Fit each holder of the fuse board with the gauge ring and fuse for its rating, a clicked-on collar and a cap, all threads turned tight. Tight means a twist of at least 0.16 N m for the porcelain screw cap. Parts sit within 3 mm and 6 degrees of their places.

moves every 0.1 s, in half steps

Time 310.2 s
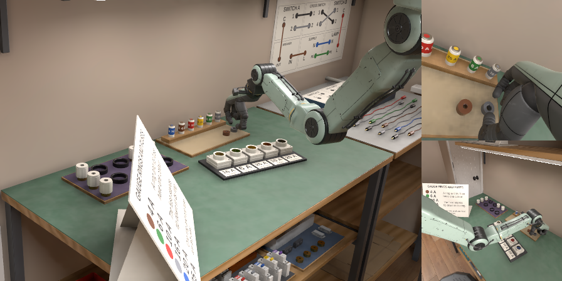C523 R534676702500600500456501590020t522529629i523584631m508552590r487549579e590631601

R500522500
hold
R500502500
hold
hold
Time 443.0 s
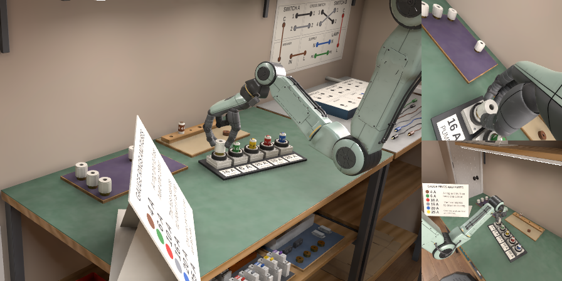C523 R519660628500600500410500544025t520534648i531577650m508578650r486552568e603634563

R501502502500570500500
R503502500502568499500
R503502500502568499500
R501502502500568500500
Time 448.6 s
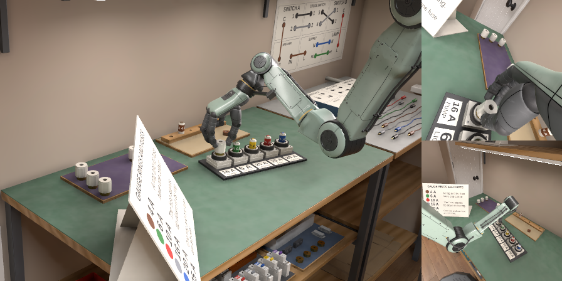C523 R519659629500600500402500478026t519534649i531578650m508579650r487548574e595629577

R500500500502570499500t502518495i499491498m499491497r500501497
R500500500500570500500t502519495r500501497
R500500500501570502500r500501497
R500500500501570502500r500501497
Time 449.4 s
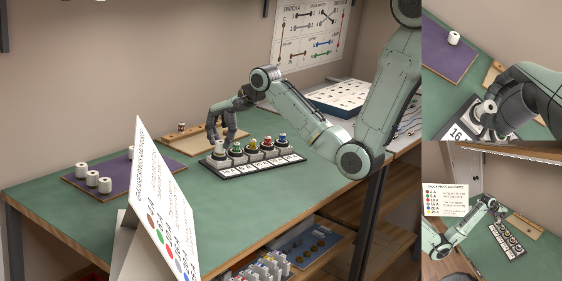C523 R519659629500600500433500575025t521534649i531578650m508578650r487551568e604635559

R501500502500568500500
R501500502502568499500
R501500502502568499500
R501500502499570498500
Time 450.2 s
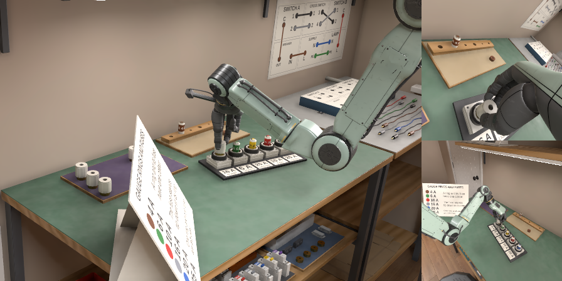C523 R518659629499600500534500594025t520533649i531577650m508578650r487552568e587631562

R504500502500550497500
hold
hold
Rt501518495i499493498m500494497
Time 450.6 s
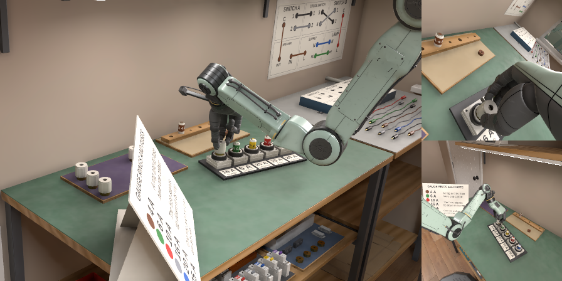C523 R518660629500600501548499588025t520533649i531577649m507577650r487552568e582628564

R504498502498498501500t500508498i499497499m500497499
R504498502498492501500t499500500i499500500m500501500
R506500501499484498500t500499500i500501500
R503500500499460498500m500501500
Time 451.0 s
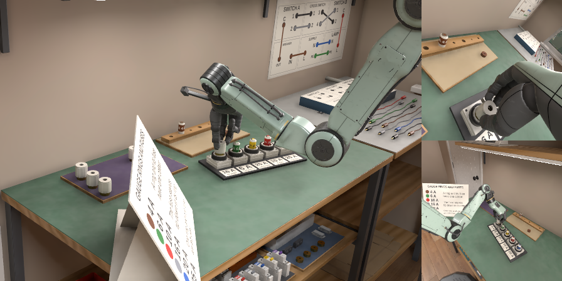C523 R519659629500600500539499592029t520530649i531578649m508578650r487552568e583629563

R503500500500438500500t499500500i500501500m500501500
R503500500500428500500t499499500i500502500m500503500
R502502499498424501500t499498499i500503500m500504500
R502502499498424501500t499498499
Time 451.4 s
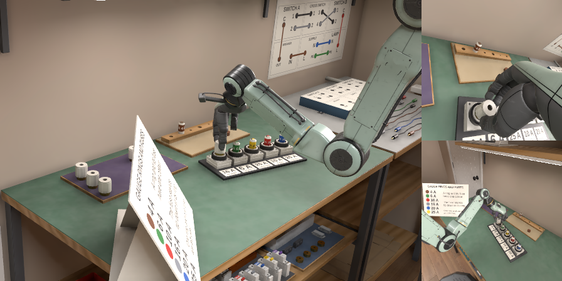C523 R519659629500600500486500599033t519529649i531581649m508582650r487552568e595633559

R502502499500426500500m500502500r500499502
R500500500501428502500i500502500r500497507
R500500500500432503500t500501500r500497508
R500500500498432501500r500498508
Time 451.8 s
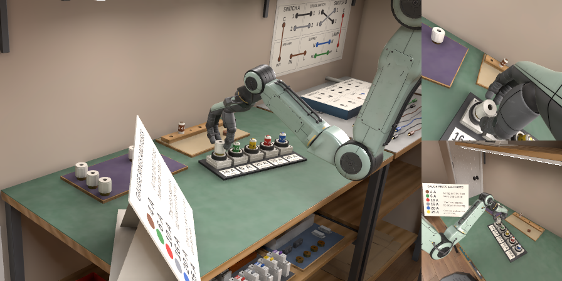C523 R519660629501600500438500578036t519528648i531583649m508583650r487549575e603635558

R500500500500432500500m501501500r500499505
R500500500500432503500r500500503
R500500500500432503500r500500502
R500500500498430501500
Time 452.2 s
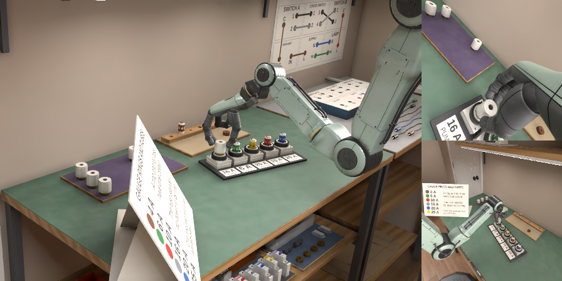C523 R519660629500600501407500536036t519529648i531583649m509584650r487548579e603634562

R500500500498428501500
R501500502500428500500
R501498502500428500500
R500498500497428500500
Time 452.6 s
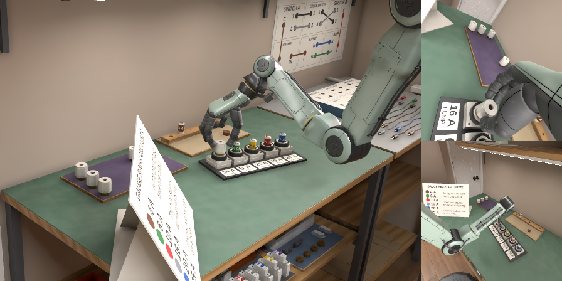C523 R519659629500600501402500482036t519529648i531583649m509584650r487548580e598631572

R500500500497428500500
R500500500500426500500
R500498500500426500500
R500498500497444500500
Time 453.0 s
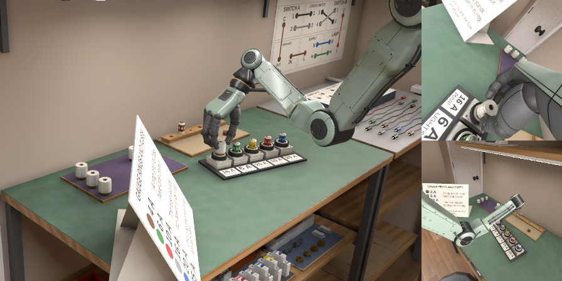C523 R519659629499600501426500433036t519529648i531583649m509584650r487548580e589625585

R500498500497474500500
hold
hold
hold
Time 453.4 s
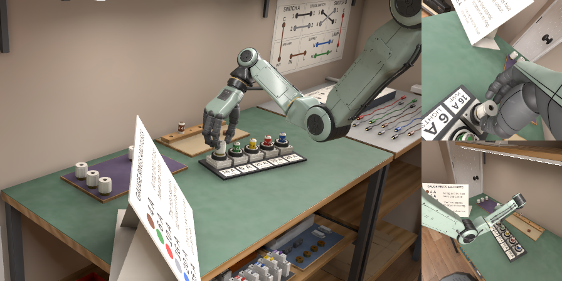C523 R519659629499600500430499429036t519529648i531583649m509584650r487548580e587623588

Rt500502500i500498500m500497500
R500502500502502499500t500504500i500497500m500495500
hold
R499500498500502500500t500503500i500497500m500499500
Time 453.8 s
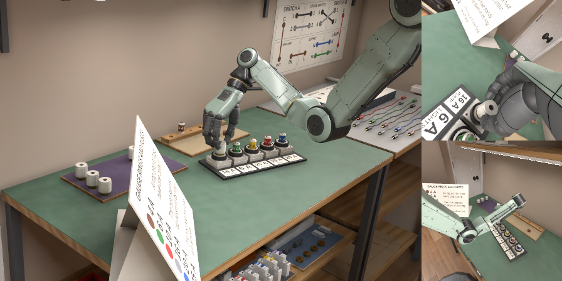C523 R519660629500600500429500429029t519532648i531580649m509580650r487548580e587623587

Rt500503500i500497500m500501500
R500500500500506500500t500498500i500497500
R500500500500516500500i500497500
R500500500500526500500t501506499i500499500m499496499r500500499
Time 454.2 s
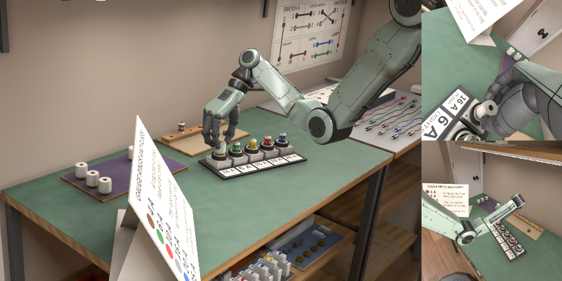C523 R519660629500600500423500436030t519530648i531578650m509581650r487548580e588624586

R500500500500544500500t501513497i499496499m499494498r500500496
R501500502500562500500t501512498i499497499
R500500500500570500500t501508498m500497499r500500496
R500500500501570502500t501509498i499495499m500496499r500500497
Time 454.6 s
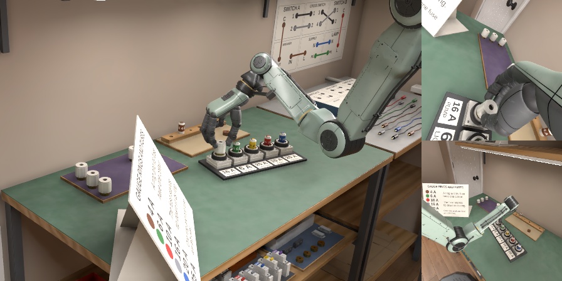C523 R519660629500600500403500478026t519534648i531578650m508579649r487549575e595629577

R500500500501570502500t501511497i499494498m500495498r500500497
R500500500500570500500t501513497i499493498m500494498r500501497
R500500500500570500500t501515497i499492498m500493498r500501497
R500500500502570499500t501516496r500501497
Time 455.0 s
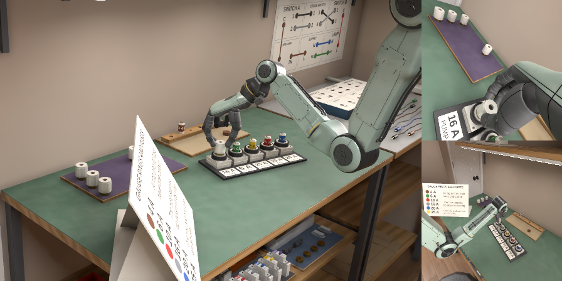C523 R519660629500600499405500531025t520534648i531578650m508579649r487549571e602633565

R500500500502570499500r500501497
R500500503501568502500i498491497m500492497r500501497
R500500503501566502500r500501498
R501500502502566499500
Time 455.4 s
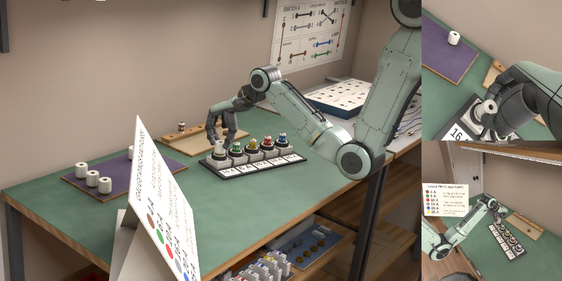C523 R519660628499600500433500575025t520534648i531578649m508579649r487551568e604635558

R501500502502568499500
R502500503500568500500
R502498503500568500500
R502500503500570497500
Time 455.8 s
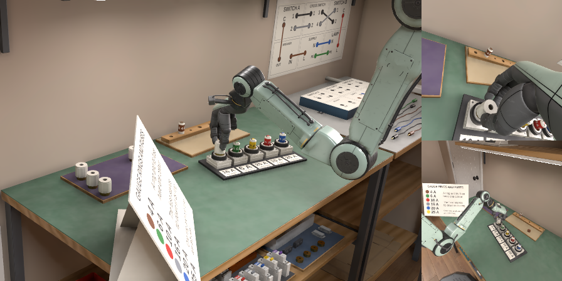C523 R519660628499600500473500596025t520534648i531578649m508578649r487551568e599634558

R502500503500570497500
R502498503500572500500
R504498502500572500500
R504500502499570498500
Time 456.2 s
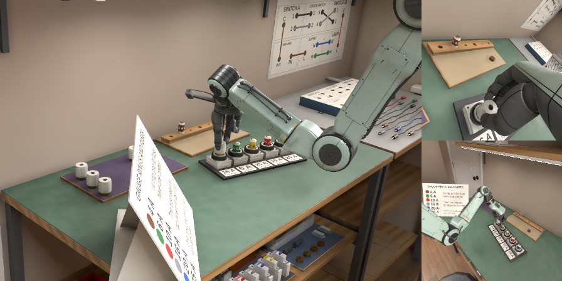C523 R518660629499600501534500594025t520534648i531577649m508578649r487551568e588631561

R504498502499548498500
R504498502499520498500t500517495i499493498m500494498r500501499
hold
R506498501499500498500
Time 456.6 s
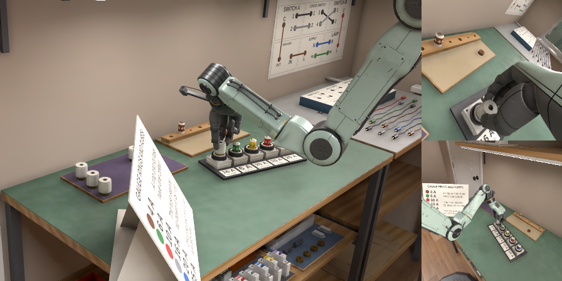C523 R518660629499600501548500588025t519534648i531577649m508578649r487552567e582629564

Rt500516495i499494498m499495498
Rt500507498i499497499m500498499
R504498502499498498500t500499500i499500500m501500500
R504498502499494498500i500501500m500501500
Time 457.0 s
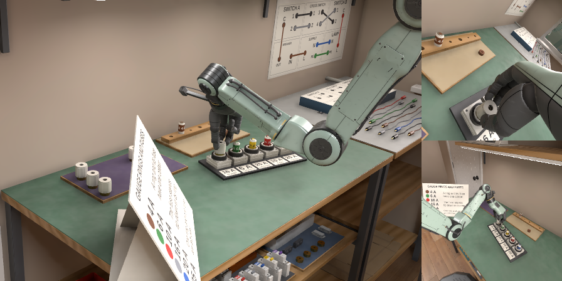C523 R518660629500600501547499588028t520531649i530578649m509578649r487552567e582628564

R504498502500488500500m500501500
R503500500500468500500t500501500i500501500m500502500
R502502499499444498500t499500500i500502500m500502500
R502502499497430500500t499499499i500503500m500503500
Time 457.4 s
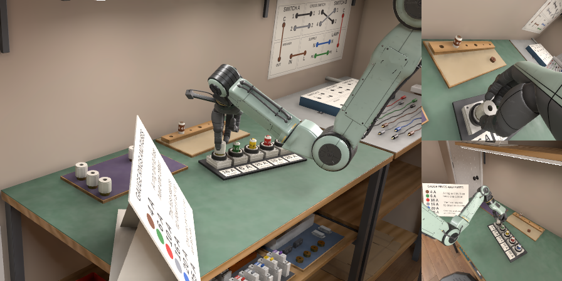C523 R519660629501600500518500598031t520530649i531580649m508581649r487552567e588631562

R503502500498426501500
R503502500500426500500t499499499
R502502499500426500500
R499502498498428501500r500499502
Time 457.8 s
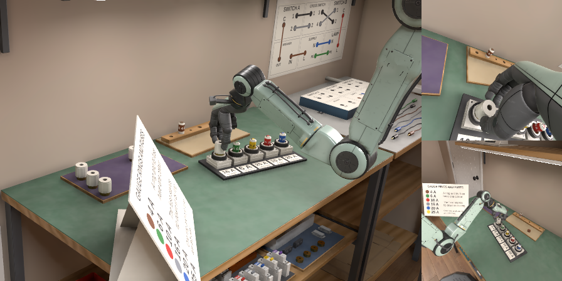C523 R519660629501600500464500593034t519529648i531581649m508582649r487552567e599634558

R502500499500430503500t500500501i500501500m500501500r500498506
R502500499500432503500i500502501r500499507
R502500499498432501500r500499507
R498500501500432500500r500499506
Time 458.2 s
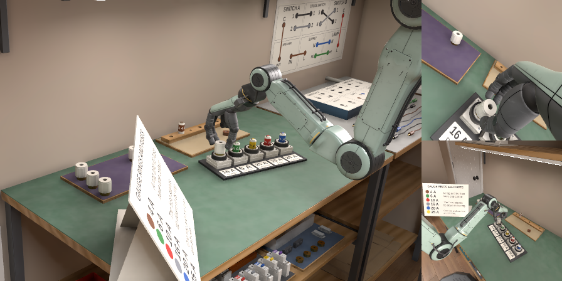C523 R519660629501600500422500562036t519529649i531583650m508583649r487550575e604635559

R498500501501432502500r500498505
R500500500498432501500
R502500499498430501500
R500500500498428501500r500500501
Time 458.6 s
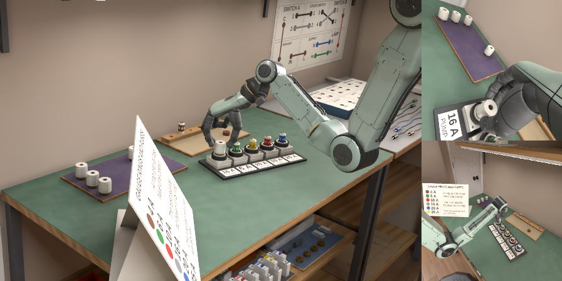C523 R519660629500600501401500514036t519529649i531583650m508583649r487548579e601633566

R500500500498426501500
R500500500497428500500
R501500502499428498500
R500498500499426498500
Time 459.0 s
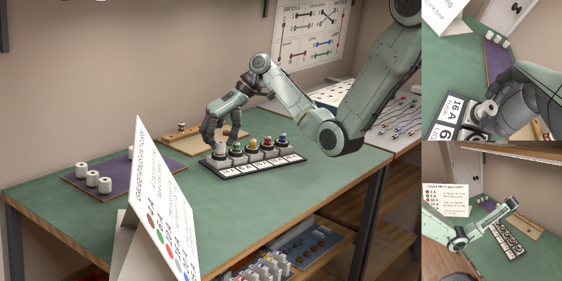C523 R519660629500600501409500459036t519529649i531583650m508583649r487548580e594629578

R500498500499428498500
R500500500497438500500
R500500500498464501500
R500498500
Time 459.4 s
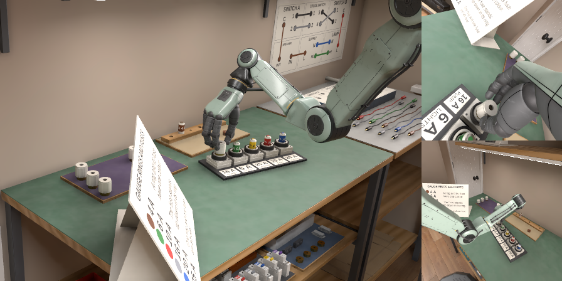C523 R519660629499600500430499429036t519529649i531583650m508583649r487548580e587623587

hold
hold
Rt500503500i500497500m500498501
Rt500506500i500494500m500496501
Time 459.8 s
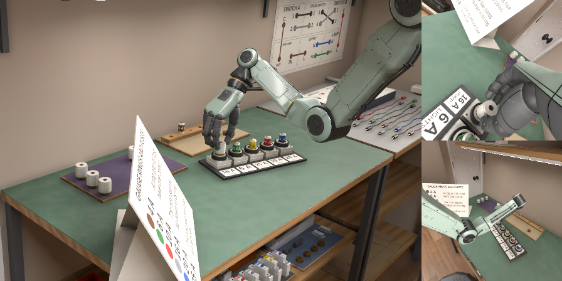C523 R519660629499600500430499429033t519530649i531582650m508582650r487548580e587623587

Ri500494500m500495500
R500500500500502500500t500505500i500494500m500494500
R500500500500504500500t500504499i500497499m500497499
R500500500500506500500t501511497i499495498m499495498r500500497
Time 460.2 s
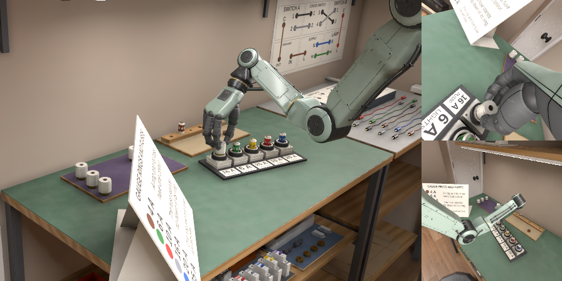C523 R519660629499600500428499430027t519532649i531578650m509580651r487548580e587623587

R500500500499514498500t502518495i498492497m499492496r500500496
R500500500500526500500t502520494i498491497m499491496
R500500500500546500500i499490497m500490496r500500496
R500498500500562500500m500491497
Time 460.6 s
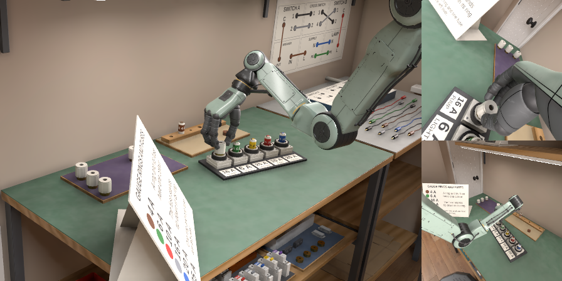C523 R519660629500600499412500452025t519534648i531577650m508579650r487548574e591626583

R500500500502570499500r500500497
R500500500503570500500t503519495r500501497
R500498500501570502500
R500500500501570502500r500501497
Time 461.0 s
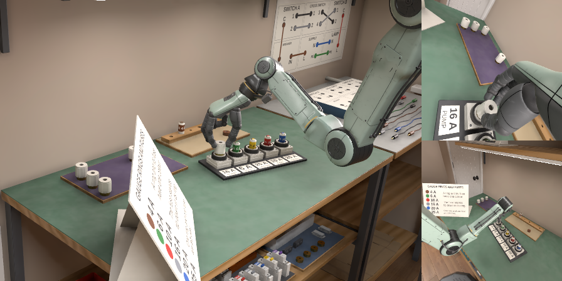C523 R519660629500600500400500505025t519534648i532577650m508579650r487549571e599632571

R501500502500570500500
R501498502500570500500r500501497
R501500502502570499500
R501500502502568499500
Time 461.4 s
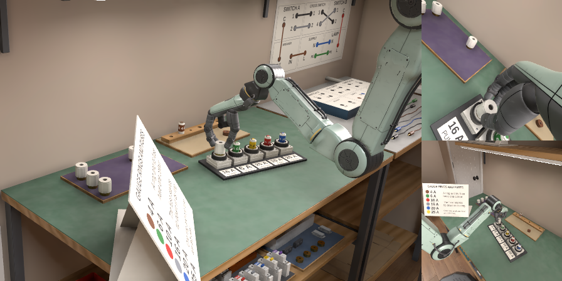C523 R519660628500600500417500555025t519534649i532577650m508579650r487550568e603634561

R501500502500566500500r500502499
R501500502500566500500
R501498502502568499500
R501498502502568499500
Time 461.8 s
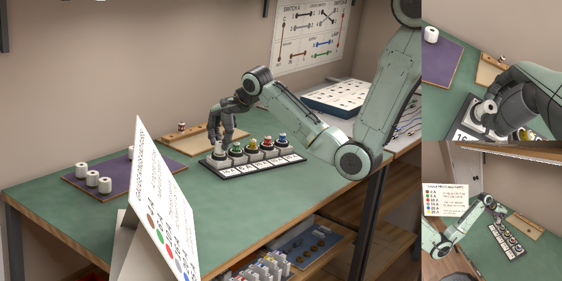C523 R519660628500600500455500589025t519534649i532577650m508579650r487552567e602635558

R502500503500568500500
R502500503500570500500
R502498503502570499500
R502498503500570497500
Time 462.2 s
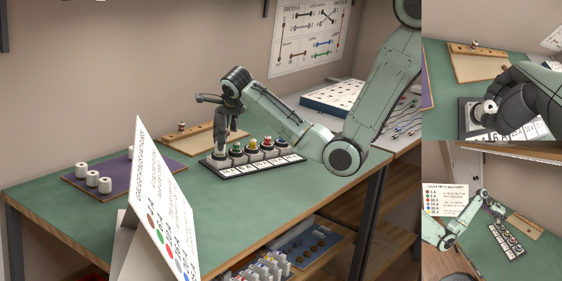C523 R518660629499600501507499600025t520534649i532577650m508578650r487552567e594633559

R504500502499572498500
R504500502499570498500
R504498502499550498500
hold
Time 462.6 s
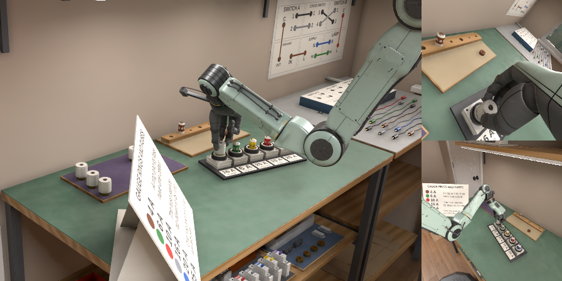C523 R518660629500600501547500588025t519534649i532577650m508578650r487552567e582629564

hold
Rt502518495i498492498m500493498
R504498502499498498500t501508498i499496499m500497499
R504498502499492498500t499500500i500500499m500500499
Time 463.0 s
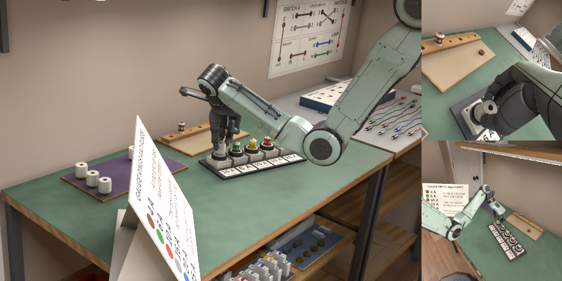C523 R518660629500600500547499588026t520533649i532577650m508578650r487552567e582629564

R504498502500484500500t500499500i500501500m500501500
R503500500500460500500
R503502500497438500500t500501499i500501500m500502500
R503502500498428501500t499500499i500502500m500502500
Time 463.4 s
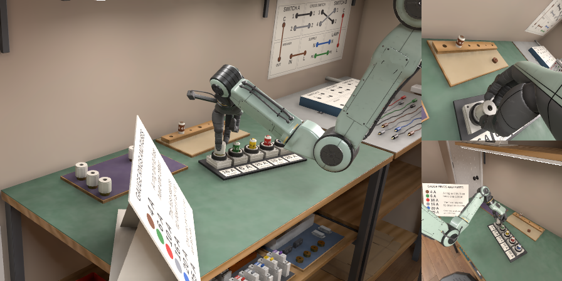C523 R519660629500600500515500599030t520530649i532579650m508580650r487552567e589631561

R503500500500426500500t499497500i500504500m500504500
R502500499500424500500t499497500
R500502500498424501500
R500502500500428503500i500501500r500498504
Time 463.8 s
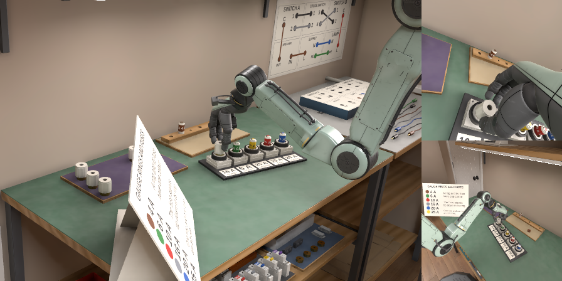C523 R519660629501600500460500591036t520527649i532582650m508583650r487552567e600634558

R500500500501432502500t500501500i499501500r500497508
R502500499500432500500r500497509
R502500499498432501500r500499507
R500500500500432503500r500499505
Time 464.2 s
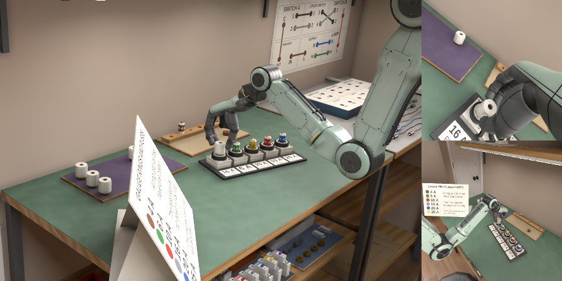C523 R519660629501600500420500560036t520528649i531583650m508583650r487549577e604635559

R500500500500432503500
R500500500498430501500
R500500500500428500500
R500500500500428500500
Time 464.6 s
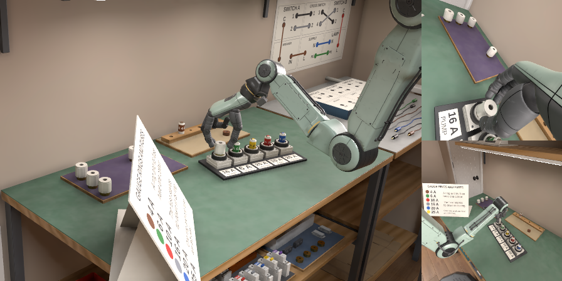C523 R519660629500600501400500509036t520528649i531583650m508583650r487548579e601633566

R500500500497428500500
R498498501497428500500
R500498503498426501500
R500500500498426501500
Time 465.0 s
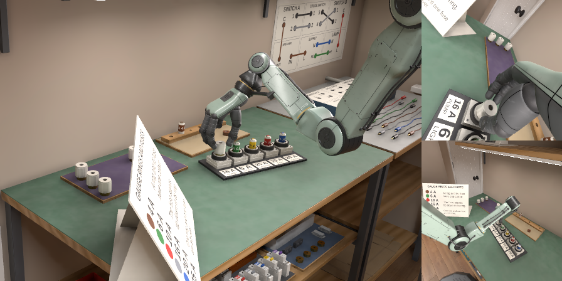C523 R519660629499600500411500455036t520528649i531583650m508583650r487548579e594628579

R500500500499428498500
R500498500499444498500
R500498500499474498500
hold
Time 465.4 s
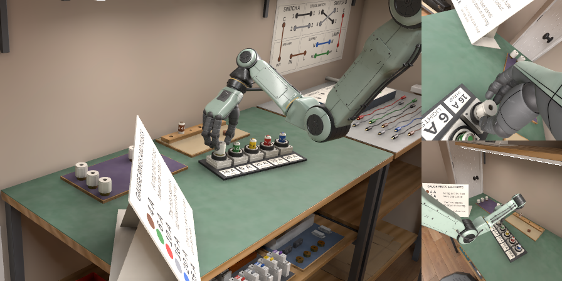C523 R519660629500600500430500429036t520528649i531583650m508583650r487548579e587623587

hold
Rt500502500i500499500m500498500
Rt500505500i500495500m500495500
Rt500505500
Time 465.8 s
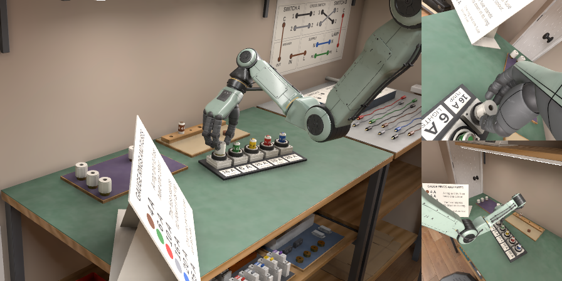C523 R519660629500600500430500429030t520531649i531580650m508580650r487548579e587623587

R500500500500502500500t500505500i500495500m500495500
R502500499500504500500t499500500i499500500m500499500
R502500499500506500500t500507498i499497499m500497498r500500499
R500500500500514500500t501515496i499494498m499493497r500500497
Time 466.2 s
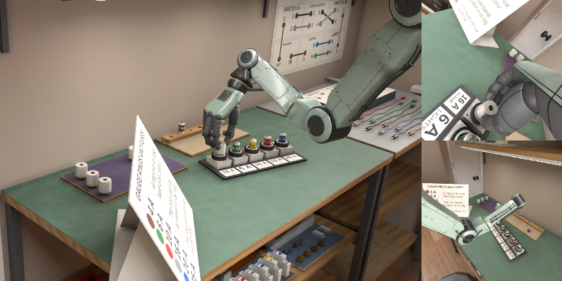C523 R519660629500600500427500432028t519532649i530579650m508579650r487548579e587623587

R500500500500526500500t503520494i499491497m499491496r500500496
R500500500500546500500i499492498
R500500500501562502500t502518495i499492498m500491497r500500497
R500498500501568502500r500500497
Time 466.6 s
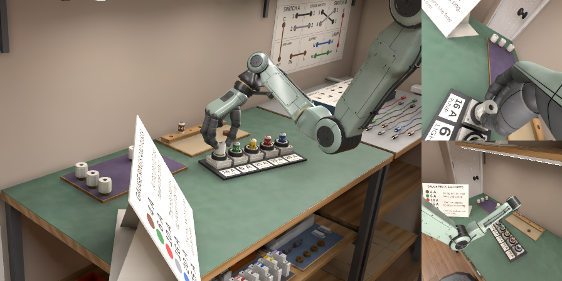C523 R519660629500600500407500464025t520534648i530578650m508579649r487548574e593628580

R500500500500570500500r500500497
R500500500500570500500i499491498r500501497
R500500500501570502500r500501497
R500500500503570500500
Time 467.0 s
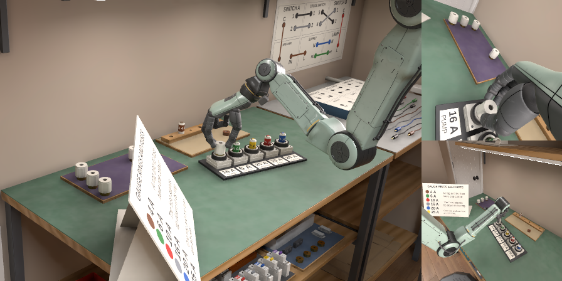C523 R519660629500600500402500518025t520534648i531578650m508579650r487549570e600633568

R500500500502570499500r500501497
R500500503500570500500
R501500502500568500500
R501500502502566499500r500502499
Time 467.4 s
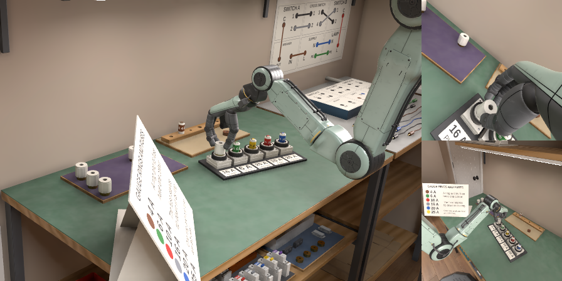C523 R519660628500600500424500565025t521534648i531578650m508578650r487550568e604635559

R501500502502568499500
R501500502500568500500
R501500502500568500500
R501498502502568499500
